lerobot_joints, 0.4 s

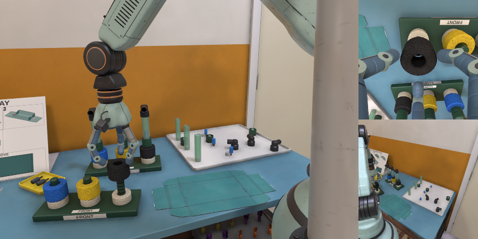R joints -38 31 103 -5 41 12, 390 309 153, 1 0 -100, 86 51 1, 60, tips 0 -38 147, 33 19 147, -33 19 146. Torso joints 307. Base. Camera -154 449 406, 82 -50 -28, -53 -85 -3
{"j1.pos": -38.0, "j2.pos": 31.3, "j3.pos": 102.7, "j4.pos": -5.4, "j5.pos": 41.4, "j6.pos": 11.5, "grip.pos": 42, "thumb_x.pos": 0.0, "thumb_y.pos": -37.9, "thumb_z.pos": 146.6, "index_x.pos": 32.6, "index_y.pos": 19.4, "index_z.pos": 146.5, "middle_x.pos": -32.9, "middle_y.pos": 18.7, "middle_z.pos": 146.3, "t1.pos": 306.8, "forward.pos": 0.0, "left.pos": 0.0, "turn_left.pos": 0.0}

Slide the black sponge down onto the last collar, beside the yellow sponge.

{"j1.pos": -38.1, "j2.pos": 31.3, "j3.pos": 102.6, "j4.pos": -5.4, "j5.pos": 41.6, "j6.pos": 11.6, "grip.pos": 29, "thumb_x.pos": 0.0, "thumb_y.pos": -25.9, "thumb_z.pos": 146.6, "index_x.pos": 22.6, "index_y.pos": 13.4, "index_z.pos": 146.5, "middle_x.pos": -22.9, "middle_y.pos": 12.7, "middle_z.pos": 146.3, "t1.pos": 306.8, "forward.pos": 0.0, "left.pos": -0.1, "turn_left.pos": 0.0}
